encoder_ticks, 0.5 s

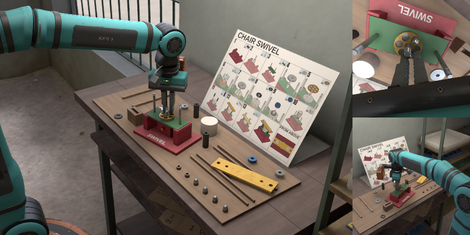R joints 15 -10 114 0 76 -51, 535 -129 101, 1 0 -100, -59 81 0, 10. Camera -212 -989 757, 57 63 -52, 74 -67 0
2222,1938,3339,2050,2909,1463,10

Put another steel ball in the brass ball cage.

2224,1935,3316,2050,2936,1463,25
